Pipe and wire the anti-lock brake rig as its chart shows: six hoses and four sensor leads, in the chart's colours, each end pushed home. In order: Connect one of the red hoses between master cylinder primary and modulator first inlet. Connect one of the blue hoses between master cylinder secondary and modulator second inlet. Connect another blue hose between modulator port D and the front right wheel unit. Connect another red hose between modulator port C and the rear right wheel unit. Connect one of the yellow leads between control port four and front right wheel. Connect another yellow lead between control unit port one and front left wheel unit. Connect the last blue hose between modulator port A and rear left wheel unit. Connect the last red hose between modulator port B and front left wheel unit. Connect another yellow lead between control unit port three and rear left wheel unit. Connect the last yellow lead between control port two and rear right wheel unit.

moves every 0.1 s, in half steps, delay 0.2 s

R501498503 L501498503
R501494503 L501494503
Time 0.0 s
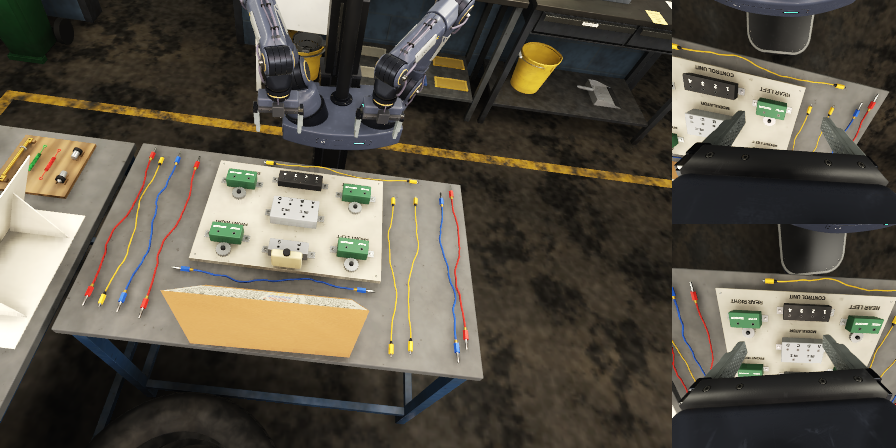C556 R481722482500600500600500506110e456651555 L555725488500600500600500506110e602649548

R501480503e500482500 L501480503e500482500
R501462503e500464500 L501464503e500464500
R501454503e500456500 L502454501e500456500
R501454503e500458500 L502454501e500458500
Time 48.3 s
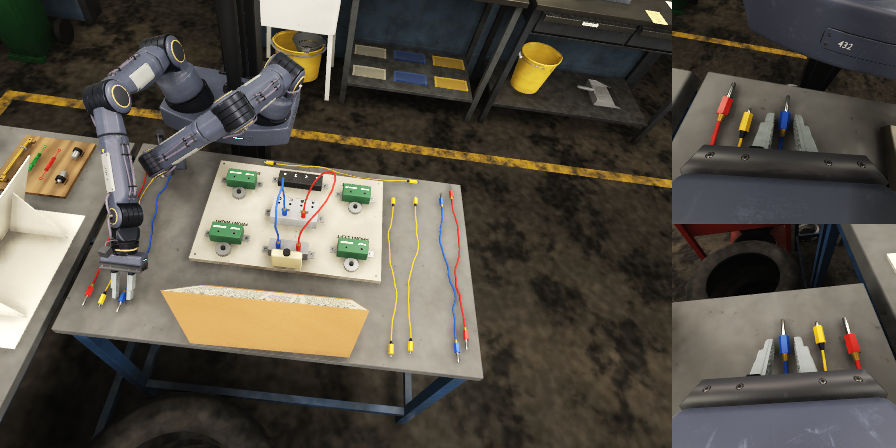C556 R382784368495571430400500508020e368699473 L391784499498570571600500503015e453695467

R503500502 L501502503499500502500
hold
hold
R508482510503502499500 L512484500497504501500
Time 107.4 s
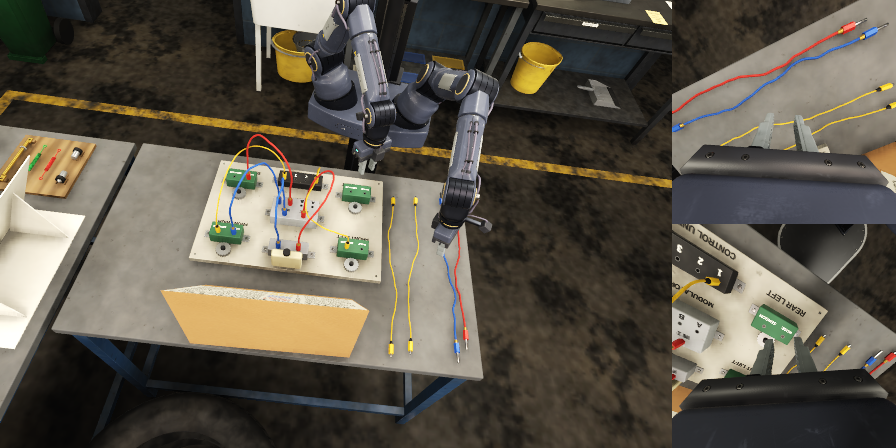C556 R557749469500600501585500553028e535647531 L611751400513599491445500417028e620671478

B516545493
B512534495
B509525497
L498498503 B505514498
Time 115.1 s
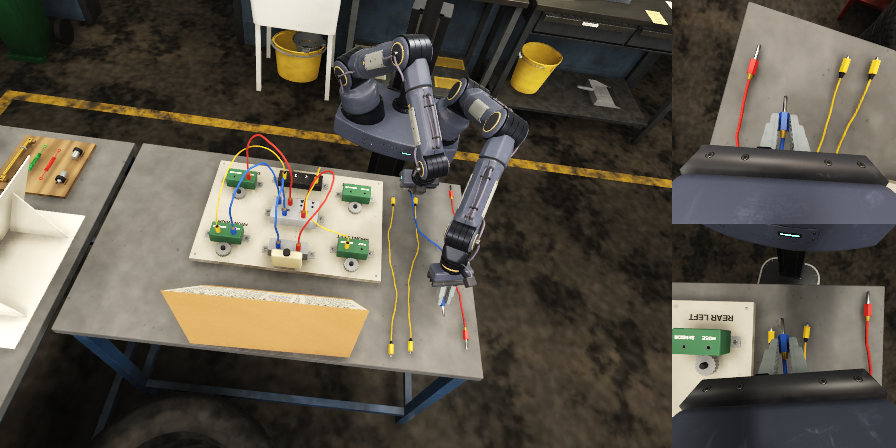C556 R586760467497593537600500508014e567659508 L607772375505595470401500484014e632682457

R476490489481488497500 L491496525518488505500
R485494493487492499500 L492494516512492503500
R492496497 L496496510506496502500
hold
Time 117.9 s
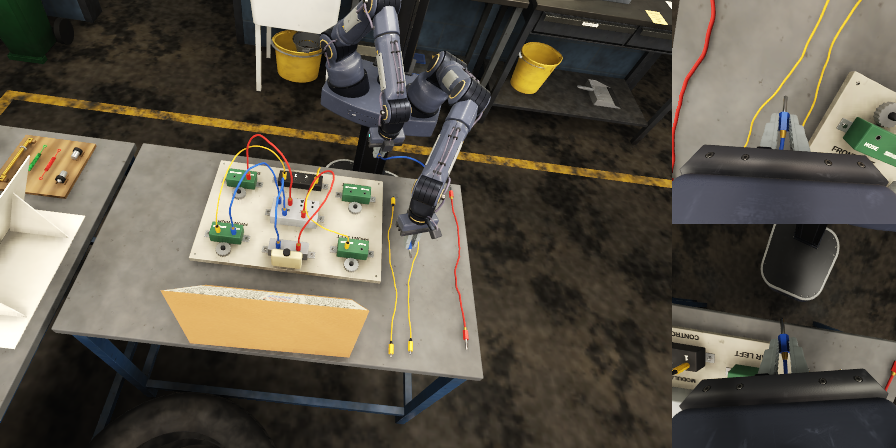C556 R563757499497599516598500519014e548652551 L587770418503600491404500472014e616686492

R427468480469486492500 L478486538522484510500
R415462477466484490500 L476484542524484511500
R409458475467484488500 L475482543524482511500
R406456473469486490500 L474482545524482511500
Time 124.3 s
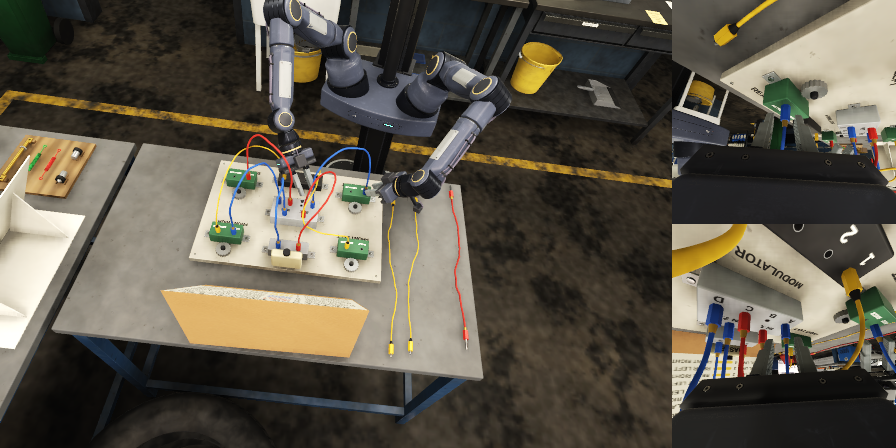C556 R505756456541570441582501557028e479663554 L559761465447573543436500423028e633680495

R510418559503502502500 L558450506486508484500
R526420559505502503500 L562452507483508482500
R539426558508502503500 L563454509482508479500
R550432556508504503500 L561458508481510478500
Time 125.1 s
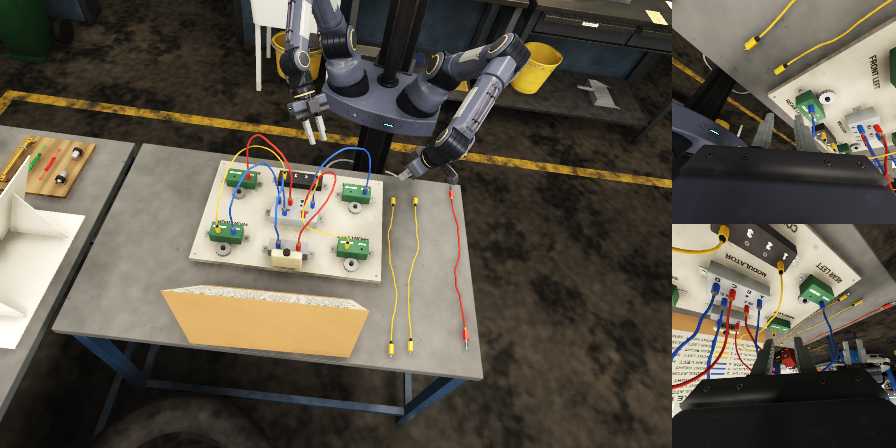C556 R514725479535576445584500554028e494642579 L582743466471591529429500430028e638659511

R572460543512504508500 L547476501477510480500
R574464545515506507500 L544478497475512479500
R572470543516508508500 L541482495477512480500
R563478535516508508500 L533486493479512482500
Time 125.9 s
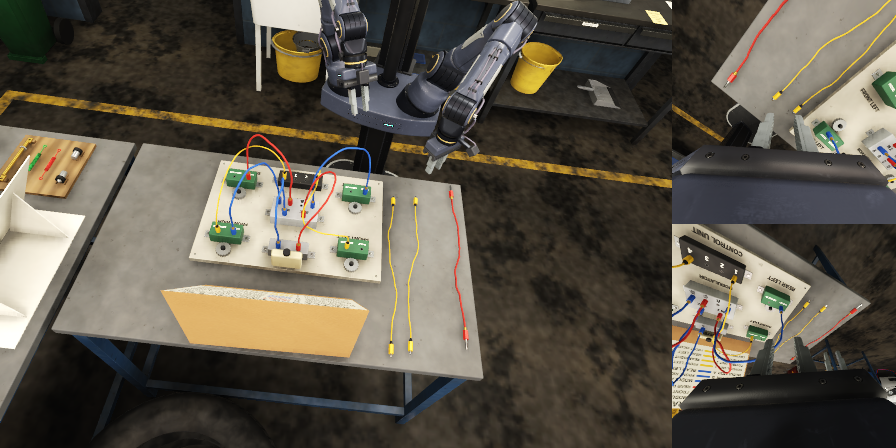C556 R543710497521589459589500546028e505636591 L602734464502600497418500443028e641647528

R502500504
R501500503500500500500
hold
hold
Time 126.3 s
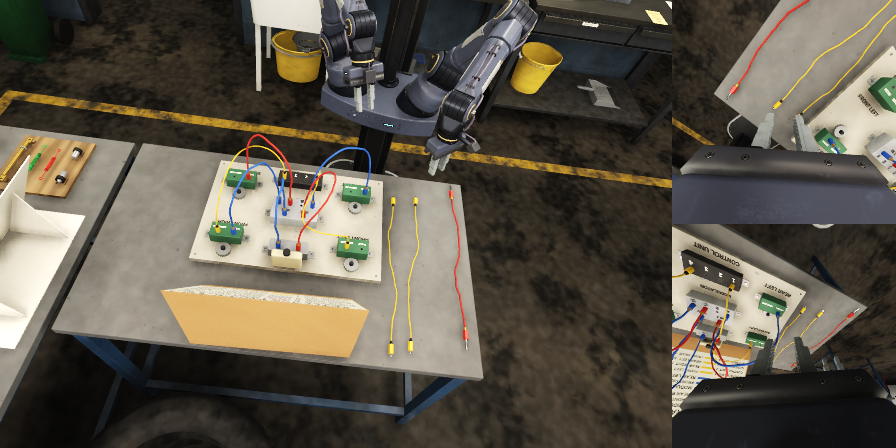C556 R545710498519591463589500545028e506636590 L603733463504600492416500445028e641646529

hold
B506506499
B517515498
B528525497
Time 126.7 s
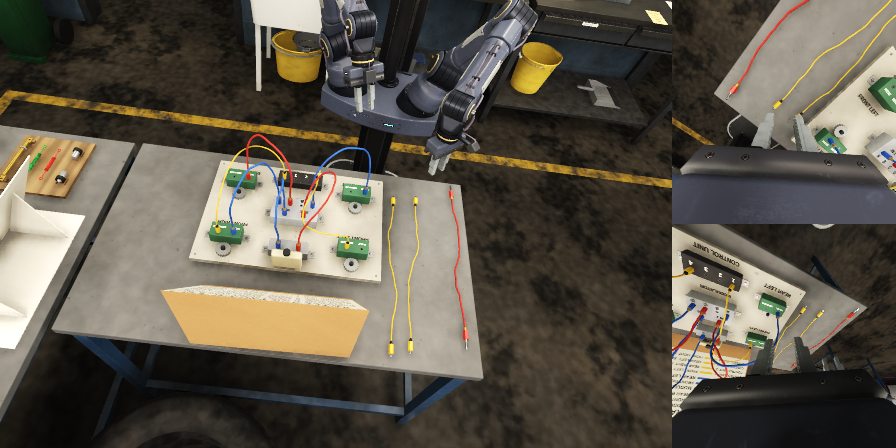C556 R545710498518591463589500545028e506636590 L603733463504600492416500445028e641646529

B536533497
B540536497
B541536496
B538534496
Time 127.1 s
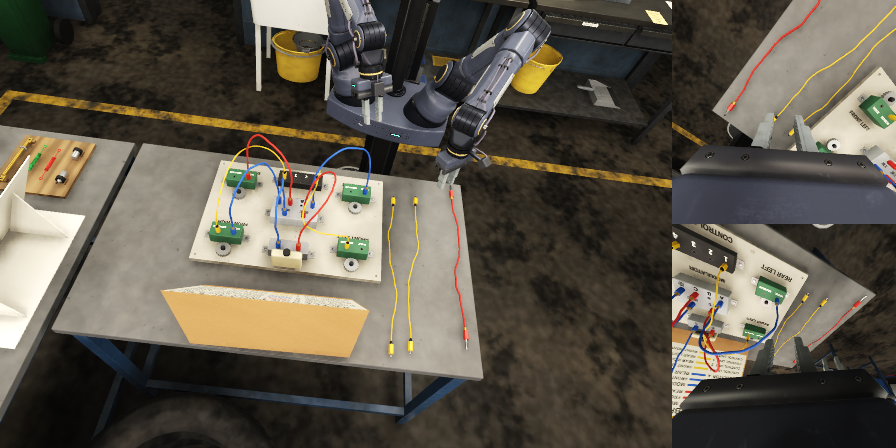C556 R552710482518591463590500544028e512636577 L609734447504600493416500446028e646646515

B529526497
B519517498
B507507500
L496494510498500499500
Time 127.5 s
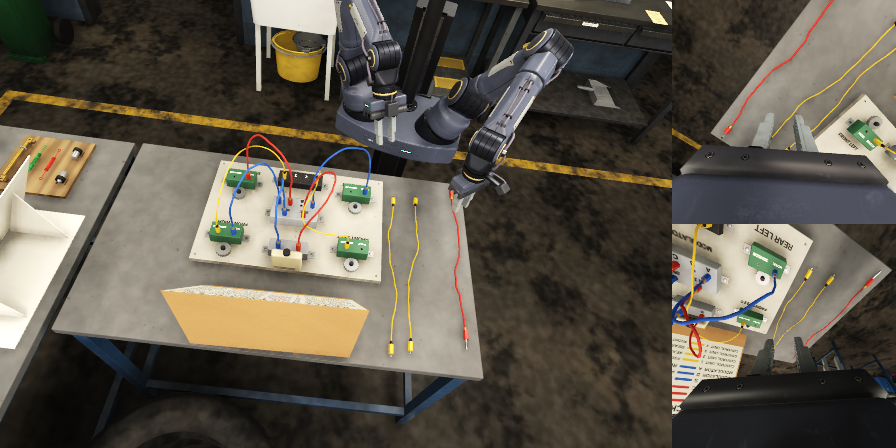C556 R560710464518591463590500543028e521636559 L617734428504600493415500447028e654646495

hold
hold
hold
hold
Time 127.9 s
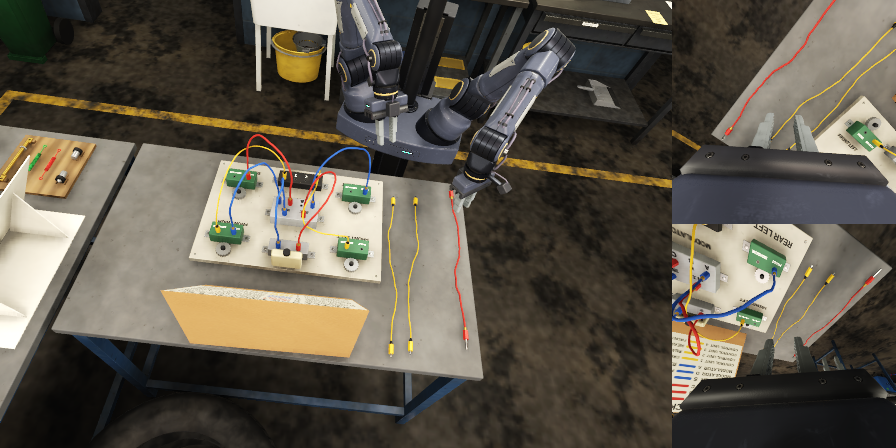C556 R560710464518591462590500543028e522636557 L617733428504600492415500447028e656646493

hold
L499498502
R507500504505502503500 L502498489495504497500
R516504508513506506500 L505498477488508492500
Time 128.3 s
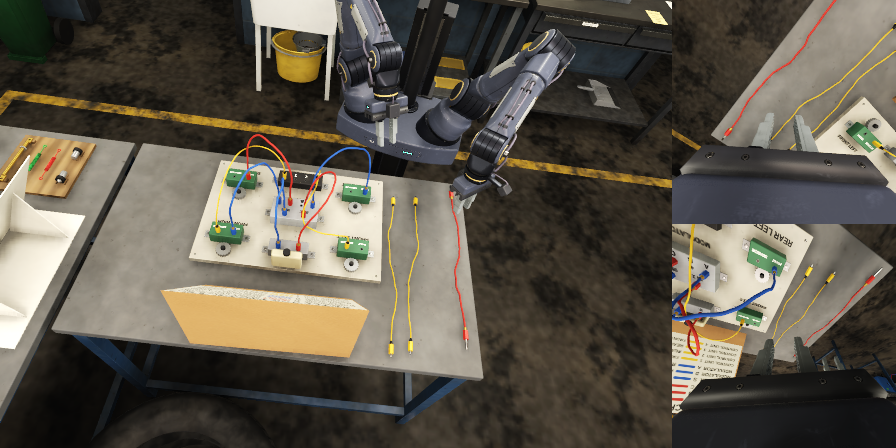C556 R560710464518591462590500543028e522636556 L617733428504600492415500447028e656646493

R530514512519510507500 L510498459481510488500
R540522519522512510500 L515496443477512488500
R552532523527512510500 L516496427475514487500
R559538523530512512500 L515496417474516488500
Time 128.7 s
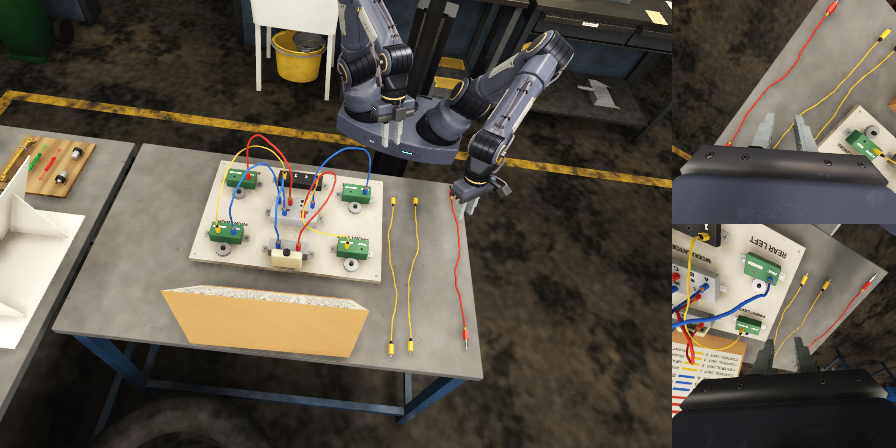C556 R566713466510596474593500537028e527636550 L619733419511597480412500453028e654647491

R561544523531512510500 L514498412476516489500
R566548523532514509500 L513498409476514489500
R569552522532514509500 L510502407477514492500
R570554521531514508500 L510506409478514493500
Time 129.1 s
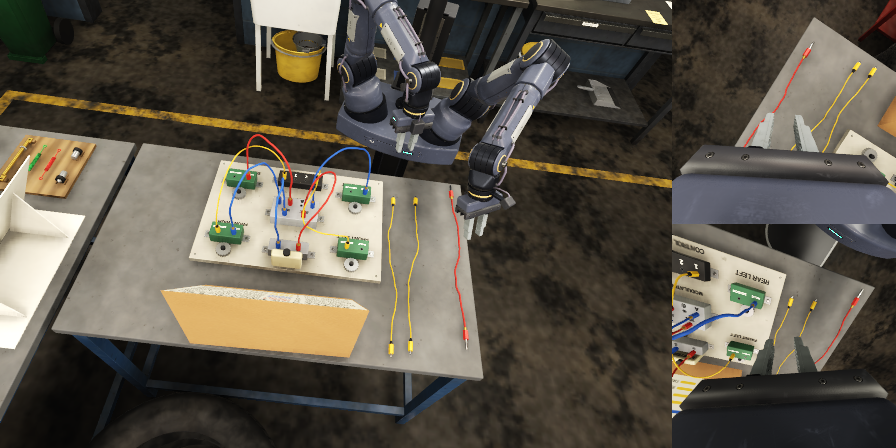C556 R577721470502600493596500529028e537637540 L622733402515592464407500462028e652649486

R571556522532514506500 L510510414478512493500
R575558524532514506500 L506512416480512494500
R574560521533514504500 L506516421482512495500
R574562521531514503500 L505522425482510495500
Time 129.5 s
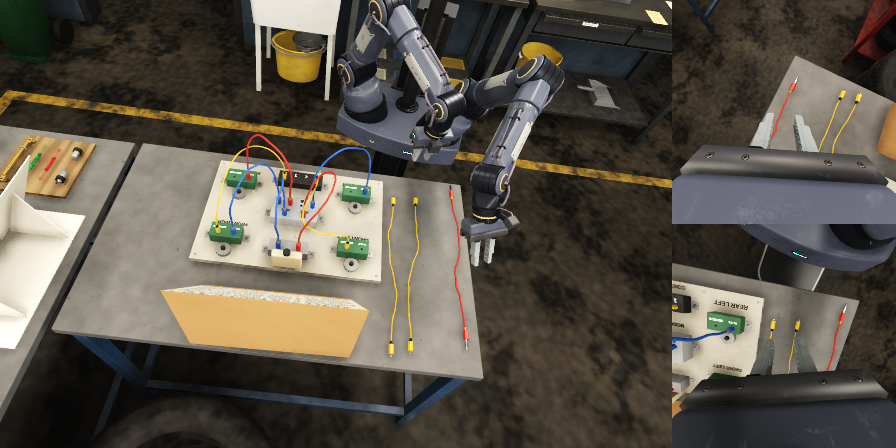C556 R595735475496598521598501517028e556647521 L624735380515583447404500473028e648657476

R573562520531512503500 L506528431483510496500
R575562520531512500500 L505532437485510498500
R576564518531514500500 L505540444487508499500
R574564518531514500500 L502548452489506498500
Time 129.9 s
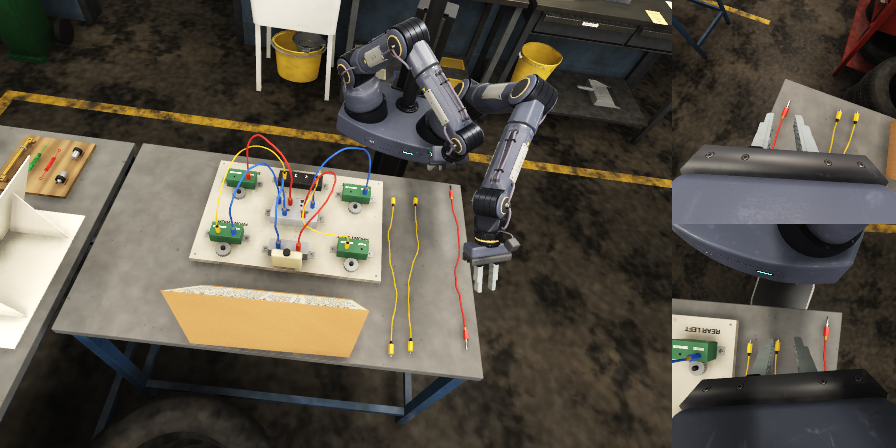C556 R612749479496590544600500508028e569662508 L626742364513576437402500480028e646666468

R572566517529512499500 L500560460491504499500
R570568516527512498500 L500570467493504500500
R556560512522510500500 L502574478494504498500
R545550512517508499500 L500576488
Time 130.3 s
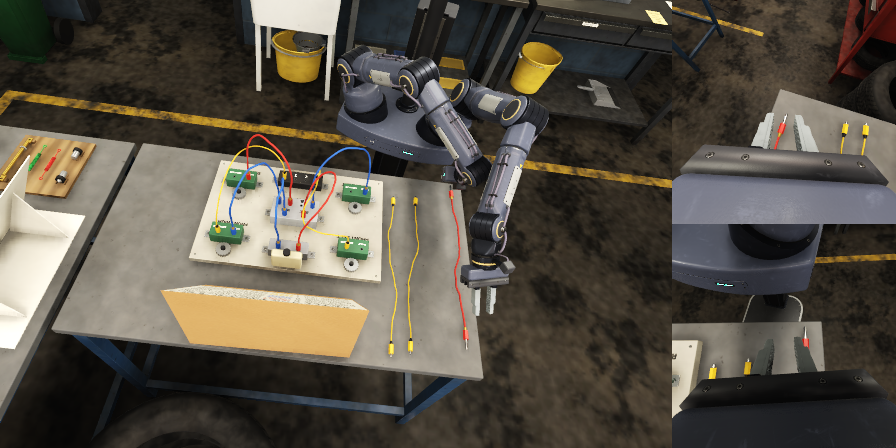C556 R628763482501577563600501498028e580684498 L626755354511572432401500484028e643676460

R528536508511506498500 L498566496
R513524506 L497550501
R505512503501502498500 L498534503
R502506504 L500522504
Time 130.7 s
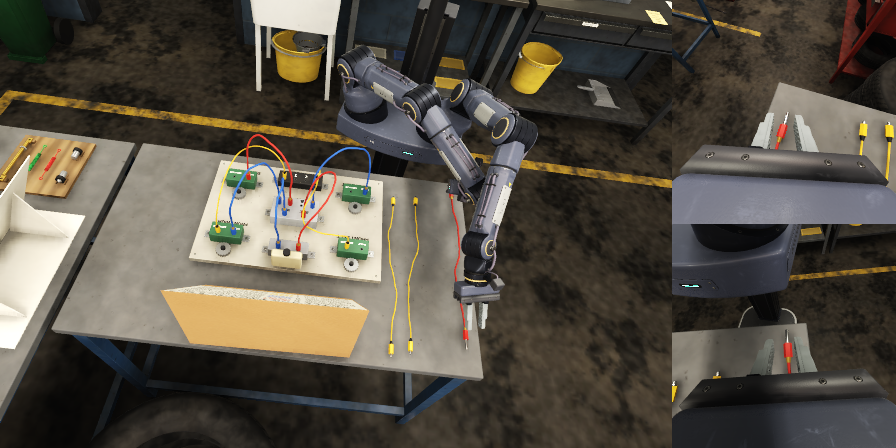C556 R635772483504571570600501494028e585697495 L626770352511571431401500485028e639685456

L501512503
hold
hold
hold
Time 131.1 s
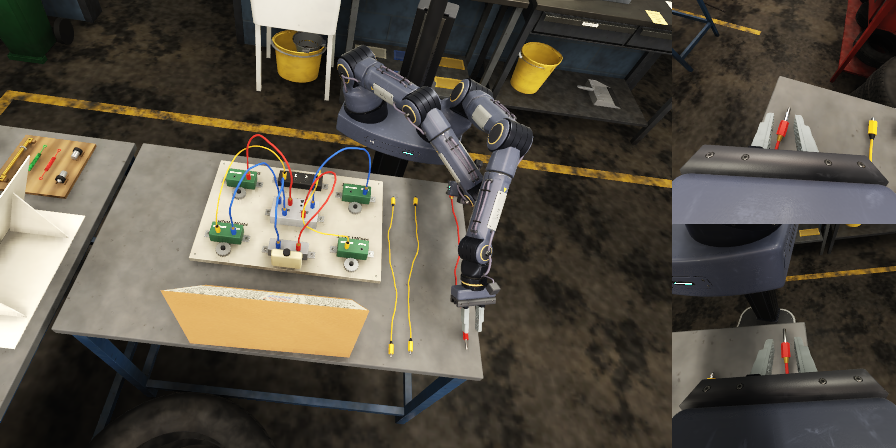C556 R636773483504571570600500494028e585698495 L626773352511571430401500485028e638687455

hold
hold
L498496503
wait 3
R498518503 L498516506
R498536503 L497534508497500501500
R498542503502500501500 L498542506
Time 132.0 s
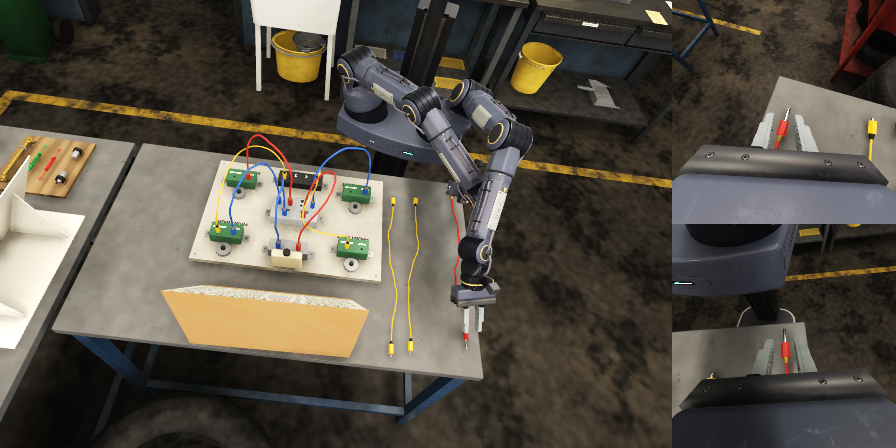C556 R636773483504571570600500494028e585698495 L626773352511571430401500485028e638687455

R498536503 L500534504
R500526504 L500524504
R500516504 L500514504
R498508503 L498508503
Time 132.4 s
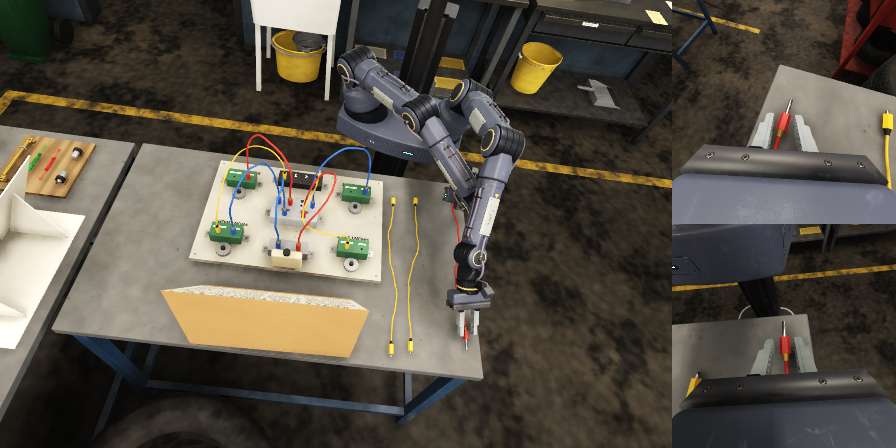C556 R635782484504570571600501494028e586705494 L626782352510570430401500485028e635691454

R498504503 L499502502
L499500502
hold
R498502503500500500472 L499500502500500500472
hold
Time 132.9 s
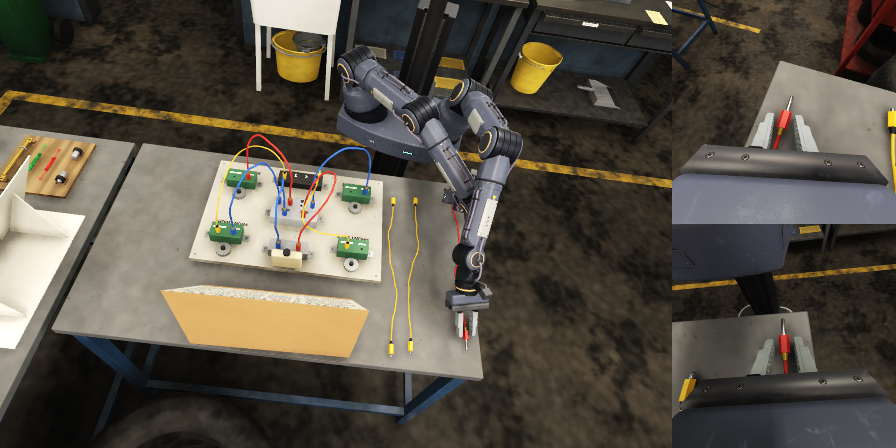C556 R635784484504570571600500494028e586706494 L626784353511570430401500485028e634693453

hold
hold
hold
hold
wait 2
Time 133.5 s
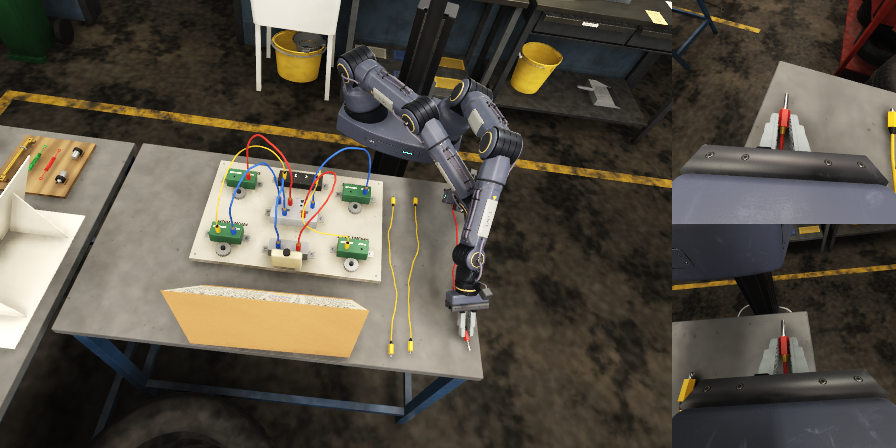C556 R636784484505570571600500493014e586706494 L626784352511570430401500485014e634693453

R492486505 L498480506
R485466505497498501500 L495458511503498499500
R472446506496496500500 L493440519504496500500
R457434511493492500500 L492438528509494501500
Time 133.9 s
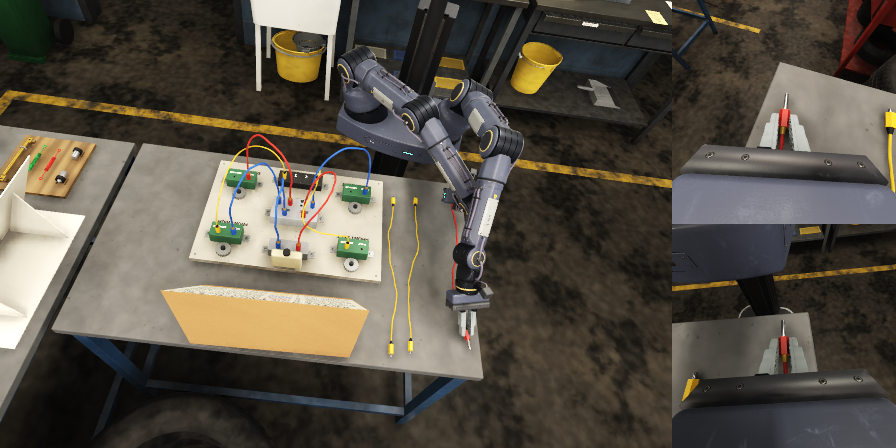C556 R635782484504570571600500494014e586705494 L626781353511570430401500485014e634692454

R442426513490492501500 L488440537513492501500
R432424514490490501500 L488444542517490504500
R425422514488490500500 L484446547518490505500
R425426514488490500500 L485452550518488505500
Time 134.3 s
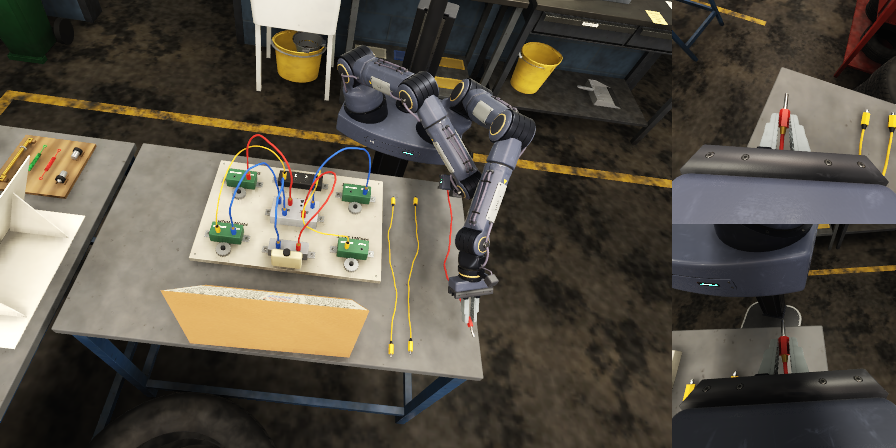C556 R625768486501575567600500499014e580687496 L624769359514576436402500479014e638682457

R421426512486488500500 L482454550520486506500
R421428512486488500500e453420548 L480458549520486506500
R421430509484488499500 L479460551522484507500
R418432509484488499500 L480462554523482508500
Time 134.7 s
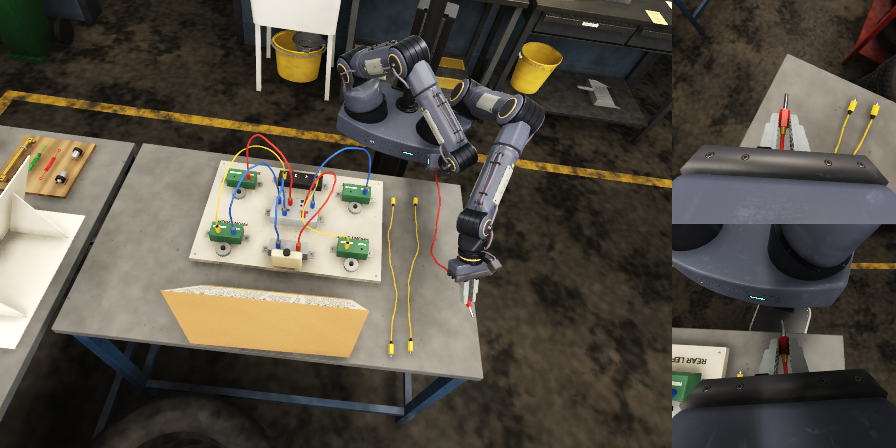C556 R606750488496582557600500508014e565661507 L620758370516586451405500469014e641672463

R416436508484488499500 L477464554522482510500
R416438506482488498500 L476464553522482510500
R413438506478488498500 L472464555524480511500
R412442503478488498500 L469466556525480513500
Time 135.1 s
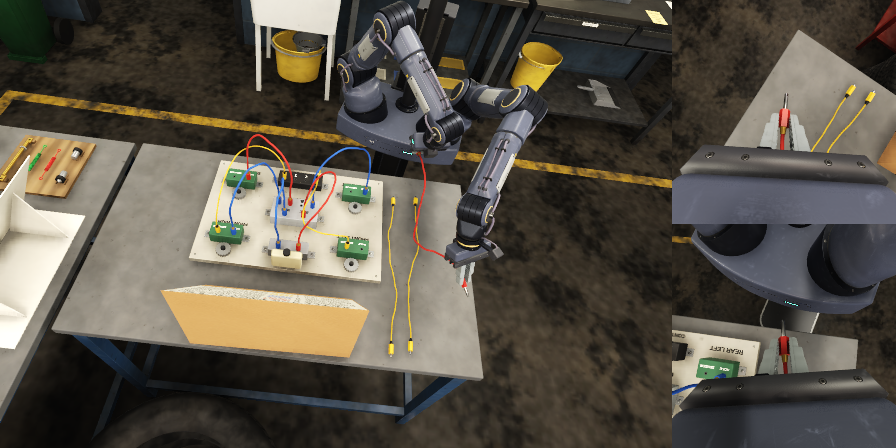C556 R588736490493589546599500517014e552647520 L616750382515594468410500457014e641668466

R415446500479488496500 L470468554524478515500
R417452497477488495500 L468472553525476516500
R422460495477490495500 L466476550524476515500
R426466493475490494500 L464478546523476517500
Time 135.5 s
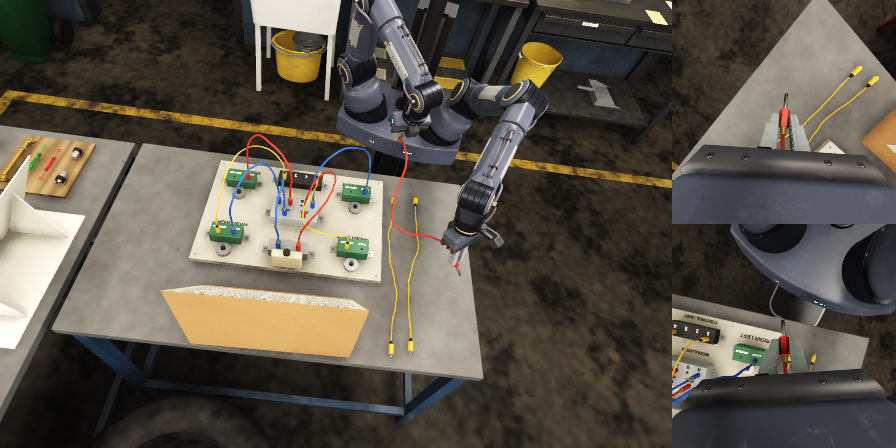C556 R572726490493595531597500524014e540640531 L610744392509598485417499444014e641666467

R429476488475490494500 L464480538521476518500
R433484486475492494500 L464484534519474519500
R434490481474492493500 L462488530518474521500
R432494480470492491500 L458492528516474520500
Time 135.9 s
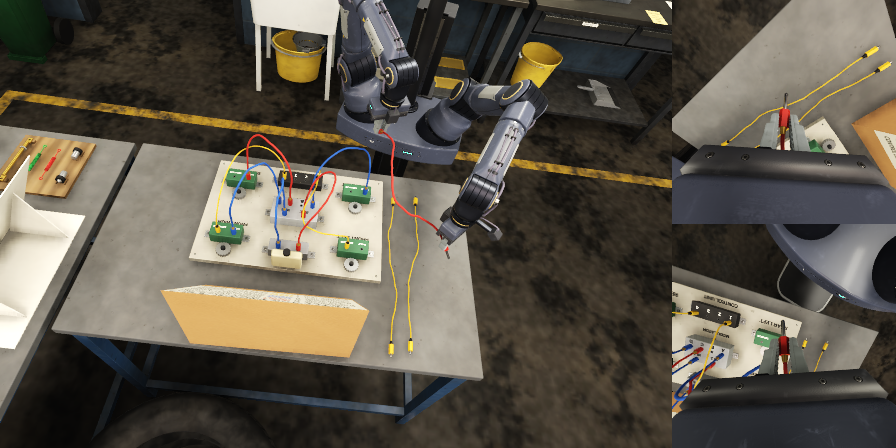C556 R556719487496599513595500531014e528636546 L602739401497600503429500429014e641666467

R427500477469494490500 L455496526516474520500
R423506475470494488500 L452498524515474521500
R422510474470494488500 L451500521512474522500
R421514471470496488500 L449502520510472521500
